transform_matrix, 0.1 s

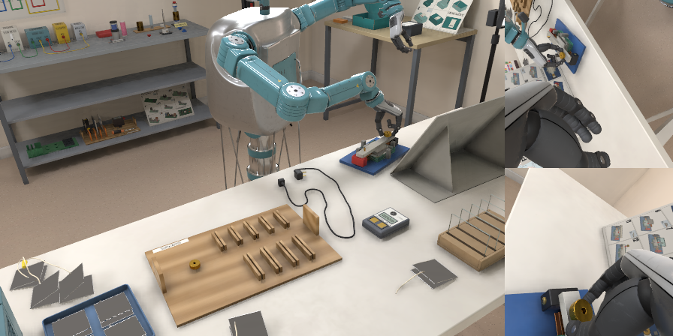R 539 -33 71, 0 0 -100, 88 47 0, 15, tips 17 26 124, 15 67 125, 7 45 70. L 496 368 271, 61 29 -73, 0 93 36, 22, tips 15 -28 124, 24 -65 125, 7 -66 125. Base. Camera 872 -1502 785, -46 74 -50, 87 50 -6
right matrix: -0.471 0.882 -0.002 0.539 0.882 0.471 -0.003 -0.033 -0.002 -0.004 -1.000 0.071; gripper: 0.015; thumb: 0.017 0.026 0.124; index: 0.015 0.067 0.125; middle: 0.007 0.045 0.070
left matrix: -0.789 0.000 0.615 0.496 0.223 0.932 0.287 0.368 -0.573 0.364 -0.735 0.271; gripper: 0.022; thumb: 0.015 -0.028 0.124; index: 0.024 -0.065 0.125; middle: 0.007 -0.066 0.125
base: 0.000 0.000 0.000

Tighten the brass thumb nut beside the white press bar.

right matrix: -0.471 0.882 -0.002 0.539 0.882 0.471 -0.003 -0.032 -0.002 -0.003 -1.000 0.071; gripper: 0.017; thumb: 0.008 0.026 0.124; index: 0.023 0.068 0.125; middle: 0.007 0.045 0.069
left thumb: 0.015 -0.029 0.124; middle: 0.007 -0.065 0.125
